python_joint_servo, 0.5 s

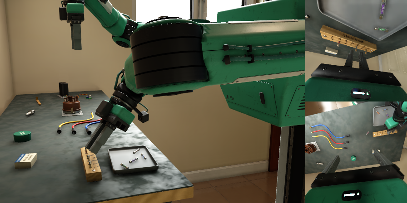R joints 98 49 -69 99 100 -115 53, 564 -289 1108, 0 0 -100, 0 100 0, 110. L joints 88 8 -102 108 49 -97 118, 553 -42 859, 62 17 -76, -26 96 0, 18. Torso joints 551. Camera 625 683 1117, -30 -93 -20, -95 30 -1
right.servo_j([1.710, 0.858, -1.208, 1.723, 1.744, -2.015, 0.919])
right.gripper.move(0.110)
left.servo_j([1.542, 0.132, -1.788, 1.883, 0.847, -1.698, 2.056])
left.gripper.move(0.018)
torso.move(0.551)

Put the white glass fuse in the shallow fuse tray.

left.servo_j([1.534, 0.131, -1.793, 1.881, 0.838, -1.696, 2.059])
